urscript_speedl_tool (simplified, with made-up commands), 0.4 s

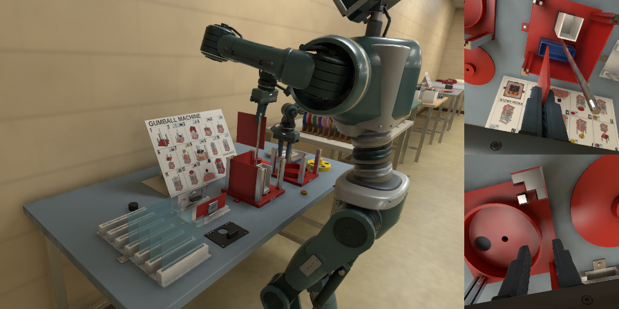R 268 449 1317, 0 100 1, -77 -1 64, 28. L 120 250 1131, -10 99 9, -64 0 -77, 3. Base. Camera 1255, 2 33 94, 100 -6 0

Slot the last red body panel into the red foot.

right: speedl(in_tool([0.000, 0.000, 0.000, 0.00, 0.00, 0.00]), a=5)
right: rq_move(191)
left: speedl(in_tool([0.147, -0.064, 0.012, 0.00, 0.00, 0.00]), a=5)
left: rq_move(255)
set_base([0.000, 0.000, 0.000])
